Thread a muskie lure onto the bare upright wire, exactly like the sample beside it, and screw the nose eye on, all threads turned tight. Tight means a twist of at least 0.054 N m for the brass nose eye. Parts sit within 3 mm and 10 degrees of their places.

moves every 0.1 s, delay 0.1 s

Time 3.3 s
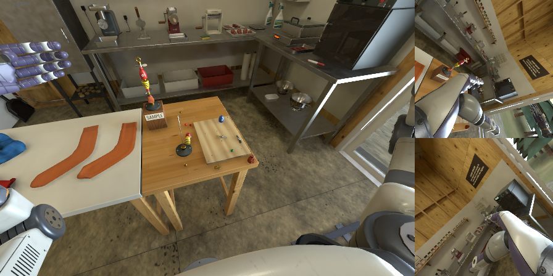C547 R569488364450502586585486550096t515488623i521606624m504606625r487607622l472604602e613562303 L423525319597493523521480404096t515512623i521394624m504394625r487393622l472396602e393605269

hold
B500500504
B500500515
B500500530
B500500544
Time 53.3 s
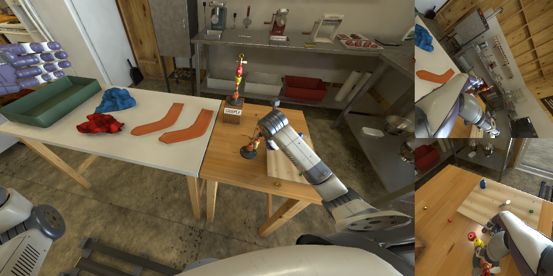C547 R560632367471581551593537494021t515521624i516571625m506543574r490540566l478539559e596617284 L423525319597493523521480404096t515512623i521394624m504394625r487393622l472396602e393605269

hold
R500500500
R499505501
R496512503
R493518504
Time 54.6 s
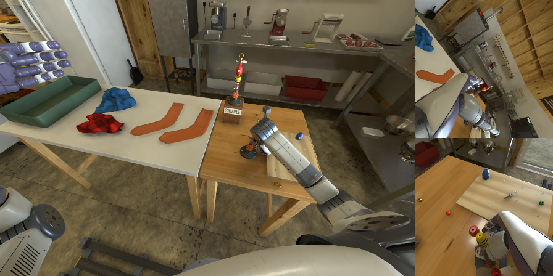C547 R556643369471581550593537494022t515521624i515572626m506544574r490540566l478539559e593619284 L423525319597493523521480404096t515512623i521394624m504394625r487393622l472396602e393605269

hold
Rt500504500i500493499
Rt500506500i500493500
hold
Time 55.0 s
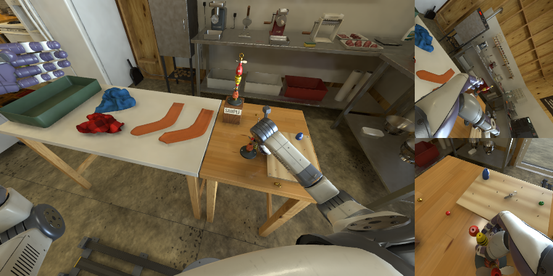C547 R556643369471581550593537494016t515524625i515567626m506544574r490540566l478539559e593619284 L423525319597493523521480404096t515512623i521394624m504394625r487393622l472396602e393605269

Rt500502500i500497500
Rt501504498i501495498
Rt501507498i501492497m500500497r500500497l501500497
Ri501493498
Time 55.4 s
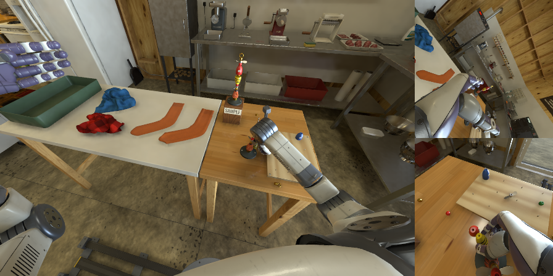C547 R556643369471581550593537494012t515527625i515564626m506544574r490540566l478539559e593619284 L423525319597493523521480404096t515512623i521394624m504394625r487393622l472396602e393605269

Rt500509498i501493498m500500497r500500497
Rm500500497r500500497l501501498
Rm500500497l501501498
Rm500500497r500500497l500500498
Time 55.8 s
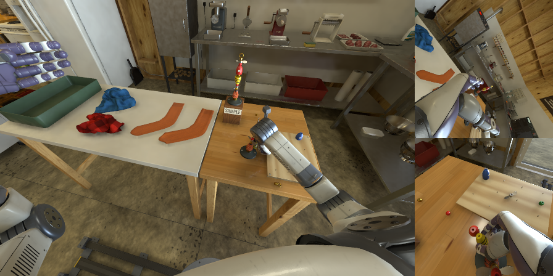C547 R556643369471581550593537494011t515527624i515563625m506544570r490540562l479539556e593619284 L423525319597493523521480404096t515512623i521394624m504394625r487393622l472396602e393605269

R501499500m500500497l500500498
R503491498
R506481497t501508498m500500497r500501498l500501499
R508476497501496498500
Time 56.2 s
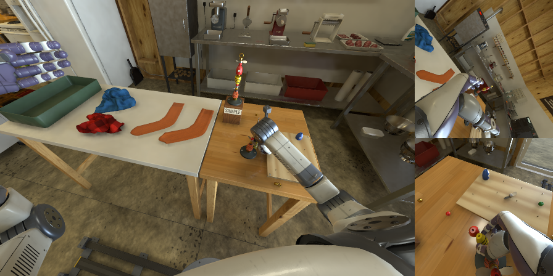C547 R557641369471581550593537494011t515528624i515563625m506544567r490540559l479540553e594619284 L423525319597493523521480404096t515512623i521394624m504394625r487393622l472396602e393605269

R508474498502490495500
R506474501503481489500r500501499l500501499e523478502
R504473503505473483500e528472502
R502472504505469480500e529469501
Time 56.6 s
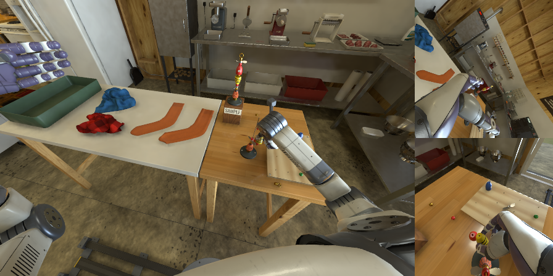C547 R559631368470582548595530508011t515528624i515563625m507544564r490541558l478541553e600614285 L423525319597493523521480404096t515512623i521394624m504394625r487393622l472396602e393605269

R501472504506469478500e528468500
R501472504507470476500
R500473503507471475500
R499474502507473474500
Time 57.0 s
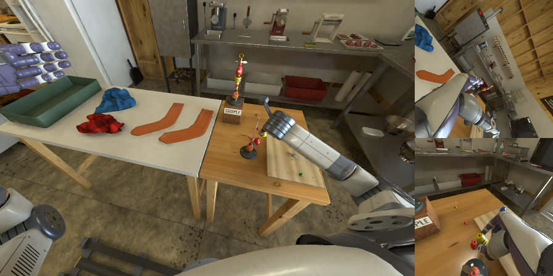C547 R560620370477587543587498550011t515528624i515563625m507544564r490542557l478541552e611601285 L423525319597493523521480404096t515512623i521394624m504394625r487393622l472396602e393605269

R498475502508475473500
R497476501509477471500
R496477500509478470500
R496479499509480468500
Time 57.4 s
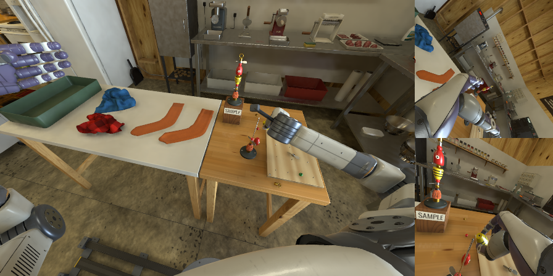C547 R560611371493588546561467572011t515528624i515563625m507544564r490542557l478541552e618590285 L423525319597493523521480404096t515512623i521394624m504394625r487393622l472396602e393605269

R495481498509482468500
R494482498510484467500
R494484498510486466500
R493486497510489465500e500495503
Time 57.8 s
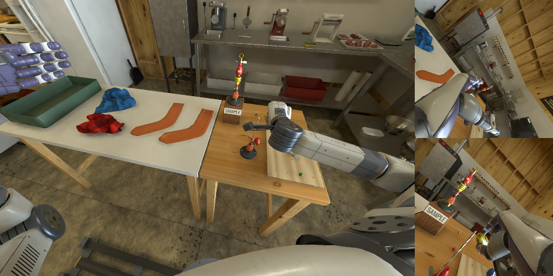C547 R560602371517579558517439577011t515528624i515563625m507544564r490542557l478541552e621583284 L423525319597493523521480404096t515512623i521394624m504394625r487393622l472396602e393605269

R493487496511492464500
R492489496511494464500
R491491496511496464500
R491492496511498463500
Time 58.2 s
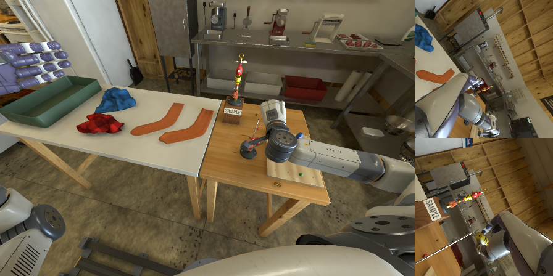C547 R557594370545550574468432566011t515528624i515563625m507544564r490542557l478541552e621583285 L423525319597493523521480404096t515512623i521394624m504394625r487393622l472396602e393605269

R492494496511500463500
R492496496511503463500
R491497495511505463500
R491497495511507464500t502507499i501492498r499501500e491511507
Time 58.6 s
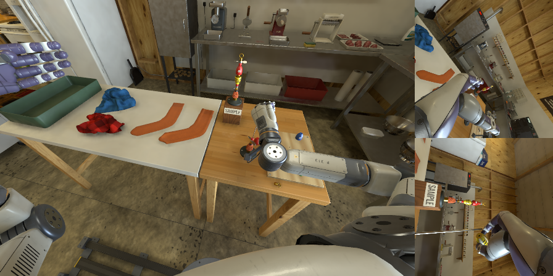C547 R554590368561509578435449556011t515528624i515563625m507544564r490542557l478541552e618588287 L423525319597493523521480404096t515512623i521394624m504394625r487393622l472396602e393605269

R491499496511509464500e491510507
R491500496510511465500e489512507
R491501495509513466500e488513506
R491503495508513471500e488513506
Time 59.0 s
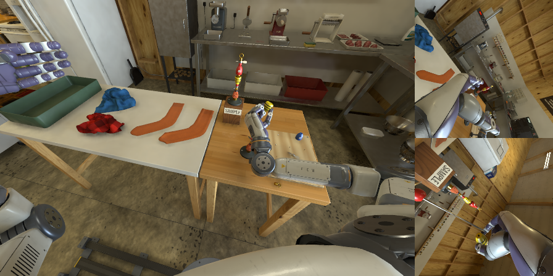C547 R551588366564465569423477560011t516527624i515563625m507544564r490542557l478541552e614593289 L423525319597493523521480404096t515512623i521394624m504394625r487393622l472396602e393605269

R491506494506511477500
R489510492503507486500
R489512491501503494500
R493509493
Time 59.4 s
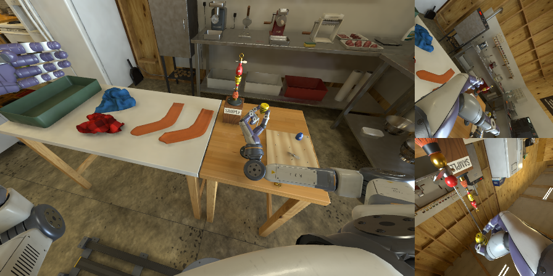C547 R546589363557439555429496570011t516527625i515563625m507544564r490542557l478541552e610598291 L423525319597493523521480404096t515512623i521394624m504394625r487393622l472396602e393605269

R497504497t499508498
R500501500500500500500
R500500500
R500500500
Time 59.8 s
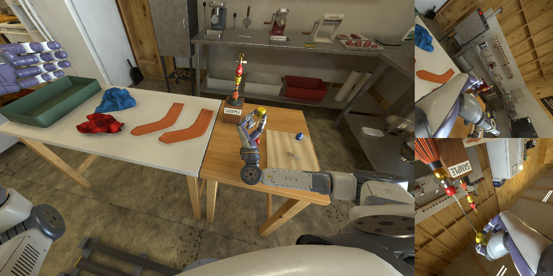C547 R544591361557438554429497571011t516528624i515563625m507544564r490542557l478541552e608600291 L423525319597493523521480404096t515512623i521394624m504394625r487393622l472396602e393605269

hold
R501501500
R501502500
R501503500
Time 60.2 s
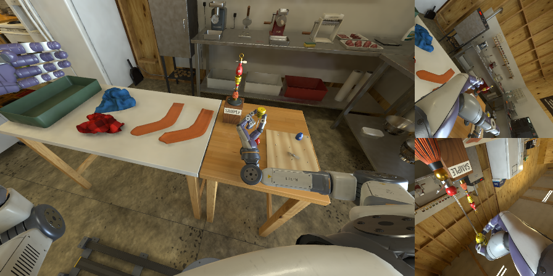C547 R545591361557438554429497571011t515528624i515563625m507544564r490542557l478541552e608600291 L423525319597493523521480404096t515512623i521394624m504394625r487393622l472396602e393605269

R500504500
R500505500
R500506500
R500506500
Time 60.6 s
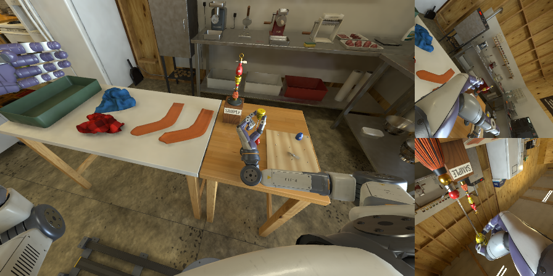C547 R545593361557438554429497571011t515528624i515563625m507544564r490542557l478541552e608601290 L423525319597493523521480404096t515512623i521394624m504394625r487393622l472396602e393605269

R500504500
hold
hold
R500508500499500501500
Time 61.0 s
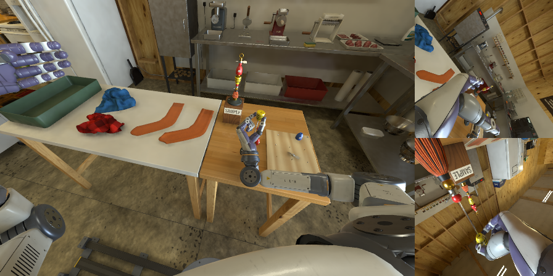C547 R545595361557438554429497571011t515528624i515563625m507544564r490542557l478541552e608601290 L423525319597493523521480404096t515512623i521394624m504394625r487393622l472396602e393605269

R499515500497500503500
R499518499493500507500
R499516499489500511500
R499515499486500514500
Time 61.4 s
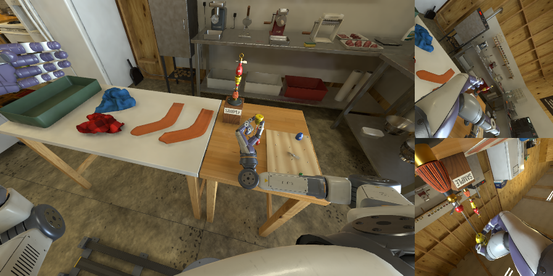C547 R545600361561446558429497571011t515528624i515563625m507544564r490542557l478541552e606603290 L423525319597493523521480404096t515512623i521394624m504394625r487393622l472396602e393605269

R499514499486500515500
R499514499485499515500e499501500
R500514499486499514500t502507498e501499500
R500513499486499514500e501499500
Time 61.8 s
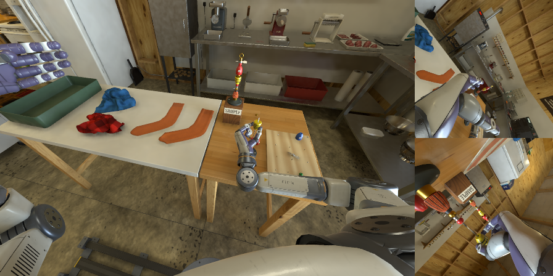C547 R545606361568469566430497571010t515528624i515563625m507544564r490542557l478541552e605605289 L423525319597493523521480404096t515512623i521394624m504394625r487393622l472396602e393605269

R500514499486500514500e501500499
R500513499487500513500
R500514499489499511500
R500515500493499507500
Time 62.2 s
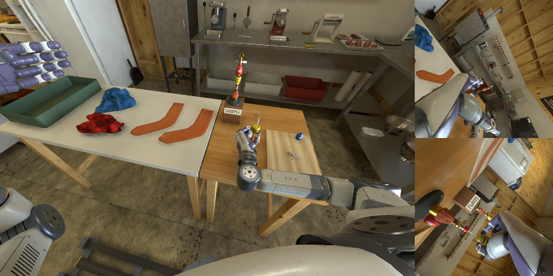C547 R545614361571498570430497571009t516529624i515562625m507544564r490542557l478541552e606605288 L423525319597493523521480404096t515512623i521394624m504394625r487393622l472396602e393605269

R500515500
R500510500499500501500
R500504500
hold
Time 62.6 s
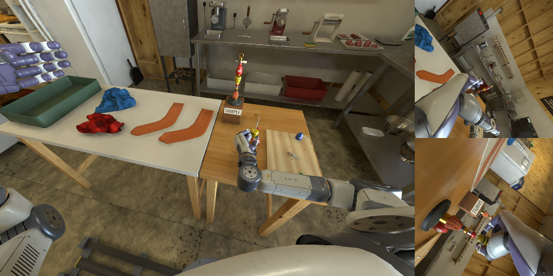C547 R545619361571505571429497571009t516529624i515562625m507544564r490542557l478541552e606606287 L423525319597493523521480404096t515512623i521394624m504394625r487393622l472396602e393605269

hold
Rt500505500i501496499m500501500
Rt499495502i499508502m500500502
R500500500t499479503i499524503m500500505r500500502l501499501
Rt499469501i498532501m500500504r501498504l500500501
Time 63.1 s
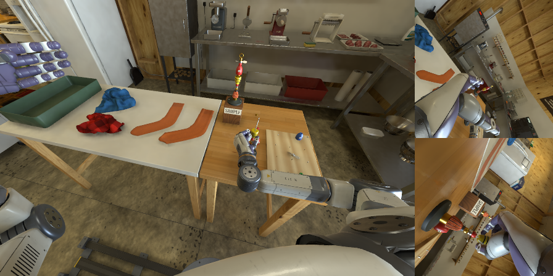C547 R545619361571505571429497571011t516528625i515564626m507544565r490542557l478541552e606606287 L423525319597493523521480404096t515512623i521394624m504394625r487393622l472396602e393605269

Rt500468498i500526498m500500507r500498506l501498504
Rt500478496i501520496r500500504l501498506
Rm500500505r500501503l500499505
Rr500500502l500500503
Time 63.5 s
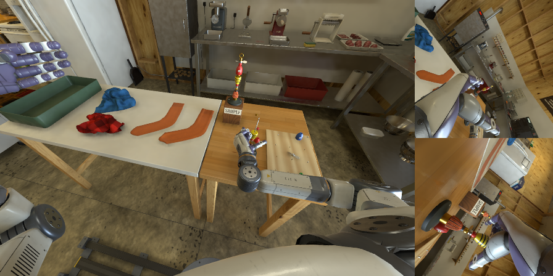C547 R545619361571505571429497571064t515493624i514599626m507544572r490541563l479539556e606606287 L423525319597493523521480404096t515512623i521394624m504394625r487393622l472396602e393605269

hold
R494498494t500511501i500488501r500499502
R484495484500501501500
R481485482499502503500t500512500i500488497
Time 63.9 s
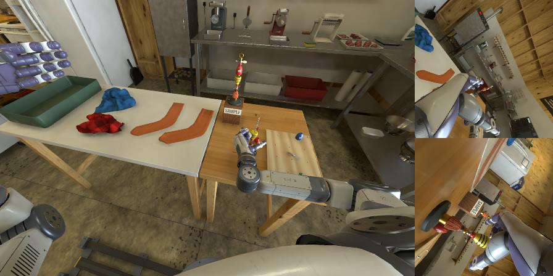C547 R543618359571505571429497571060t515495624i515596626m507544575r490540566l479539559e606606287 L423525319597493523521480404096t515512623i521394624m504394625r487393622l472396602e393605269

R488470490497504506500t500510496i500490489
R500456503495506510500t500512489i501488483e490496517
R509448513494509515500t501512483i501490486e490490523
R515448521493512520500t501509487i501491493
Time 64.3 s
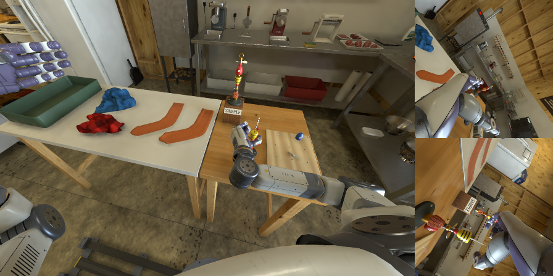C547 R540606357574516565435493575036t515511617i516579611m507544575r490540566l479539559e600609291 L423525319597493523521480404096t515512623i521394624m504394625r487393622l472396602e393605269

R518453528493514526500t501512492i501490498
R519464533493515529500t501510498
R520475537494517531500t501511499i501495500
R521488540496517532500t500501500i500499500m500500499
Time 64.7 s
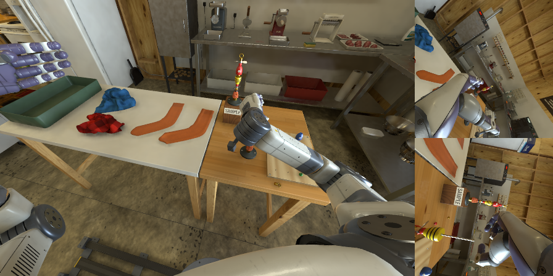C547 R547591366574545550453482586019t517522607i517569608m507544575r490540566l479539559e594606301 L423525319597493523521480404096t515512623i521394624m504394625r487393622l472396602e393605269

R522498542498517533500t499497499i500497499m500500497r500500498l500500499
R522509542499517533500t500499500i500498500m500499500r500500499l500500501
R522517544500517533500t501503500r500500501l500500501
R522524544501517532500r500500501
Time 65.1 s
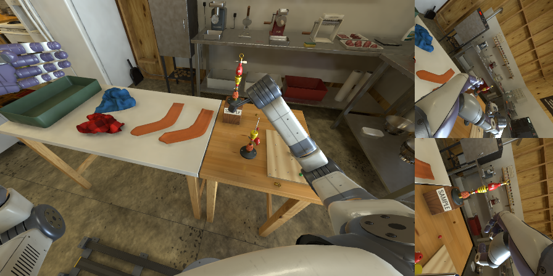C547 R556591384551581529491472596015t517525606i517566607m507543574r490540565l479539559e585608305 L423525319597493523521480404096t515512623i521394624m504394625r487393622l472396602e393605269

R522530545502517531500t500501500i500498500
R522535544502516530500t500502499i501496499m500500498r500500498l501500498
R521538542503515528500t500501500i500499500m500501500r500500499l500500499
R520540540503515526500t500501500i500501500r500500501
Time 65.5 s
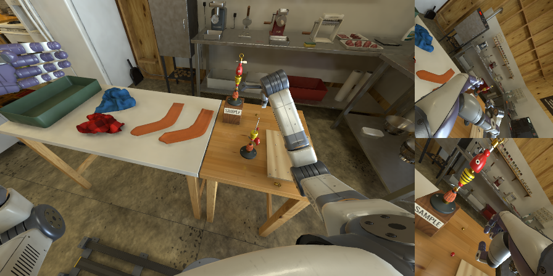C547 R562602399521595522521474594011t517527606i518564607m507543574r490540566l479539560e577612306 L423525319597493523521480404096t515512623i521394624m504394625r487393622l472396602e393605269

R519543539503515525500r500500501l500500501
R518545539504515525500
R518546537504514523500
R517546536504513522500
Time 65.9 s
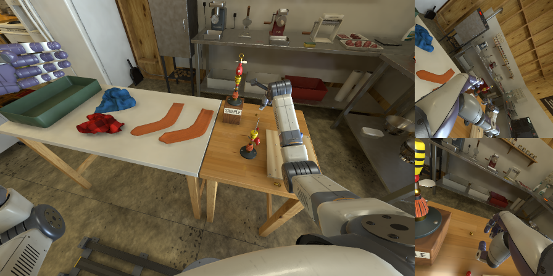C547 R569621417485596525551486585011t517528606i518565607m507544574r490540566l479539560e570613308 L423525319597493523521480404096t515512623i521394624m504394625r487393622l472396602e393605269

R516546535504513521500
R513543530503511517500
R506540521502507510500
R502529511501504504500
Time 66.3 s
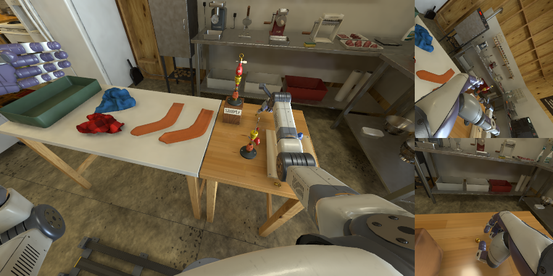C547 R574639431463587532566500575011t517528606i518565607m507544574r490540566l479539560e566608314 L423525319597493523521480404096t515512623i521394624m504394625r487393622l472396602e393605269

R500515504
hold
hold
hold
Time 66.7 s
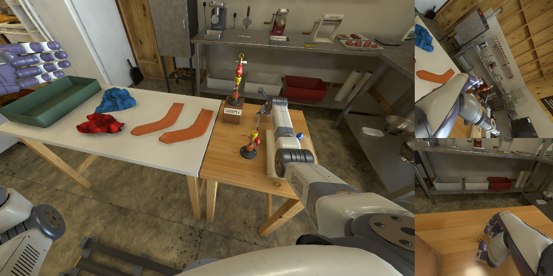C547 R573644433462587533567501574011t517528606i518565607m507544574r490540566l479539560e565605316 L423525319597493523521480404096t515512623i521394624m504394625r487393622l472396602e393605269

hold
hold
R498508502
R495516505501500499500
R494517505
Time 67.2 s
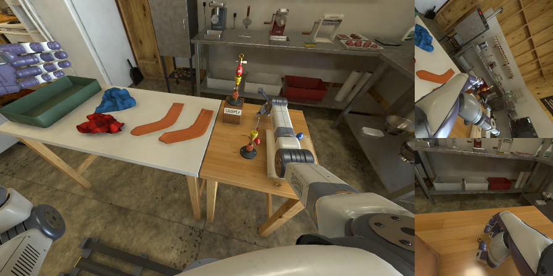C547 R573645433463587533567501574011t517528606i518565607m507544574r490540566l479539560e564605316 L423525319597493523521480404096t515512623i521394624m504394625r487393622l472396602e393605269

R496513503
R498507501
hold
hold
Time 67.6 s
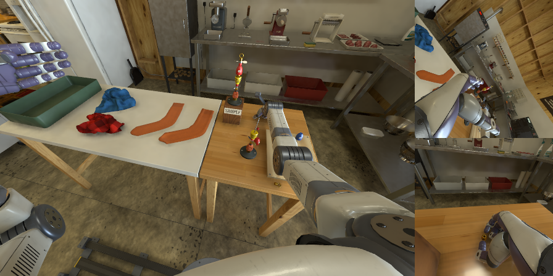C547 R572651434463587534567500574011t517528606i518565607m507544574r490540566l479539560e563604317 L423525319597493523521480404096t515512623i521394624m504394625r487393622l472396602e393605269

Rt500505500i500495500
hold
Ri500495500
Rt500502500i501495500
